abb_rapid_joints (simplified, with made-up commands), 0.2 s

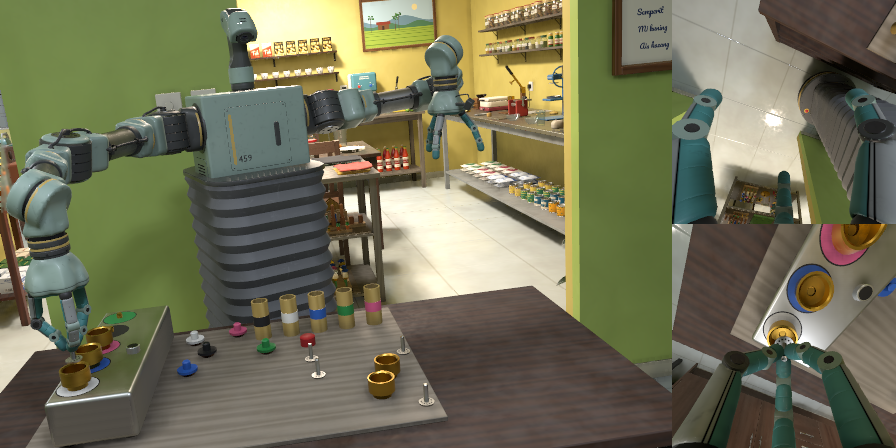R joints 90 48 -103 42 -110 98 72, 583 -526 175, 0 0 -100, 31 95 0, 3, tips 0 -9 146, 8 4 146, -9 5 146. L joints 114 88 -89 124 -130 142 -74, 304 439 338, 0 -1 -100, 53 -85 0, 142, tips 0 82 147, 71 -41 147, -71 -41 147. Torso joints 430. Base. Camera 1654 -521 561, -88 41 -23, 44 89 -10
T_ROB_R: MoveAbsJ [90.4,47.7,-103.2,42.1,-109.8,97.7,71.9], v10, fine, tool0;
T_ROB_R: g_MoveTo 2.6;
T_ROB_R: Set_thumb [0.0,-8.7,146.2];
T_ROB_R: Set_index [8.1,4.3,146.3];
T_ROB_R: Set_middle [-8.8,4.7,146.3];
T_ROB_L: MoveAbsJ [114.3,87.7,-89.2,123.9,-129.5,141.6,-73.9], v10, fine, tool0;
T_ROB_L: g_MoveTo 142.1;
T_ROB_L: Set_thumb [0.0,82.0,146.6];
T_ROB_L: Set_index [71.1,-41.0,146.5];
T_ROB_L: Set_middle [-71.1,-41.0,146.5];
Set_torso [429.6];
Set_base [0.0,0.0,0.0];

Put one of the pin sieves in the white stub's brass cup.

T_ROB_R: MoveAbsJ [88.6,46.8,-102.7,39.7,-109.0,96.3,71.0], v60, fine, tool0;
T_ROB_R: g_MoveTo 0.0;
T_ROB_R: Set_thumb [0.0,-0.9,142.3];
T_ROB_R: Set_index [-2.5,-1.0,140.0];
T_ROB_R: Set_middle [1.6,-1.1,140.0];
Set_base [0.0,-0.1,0.0];
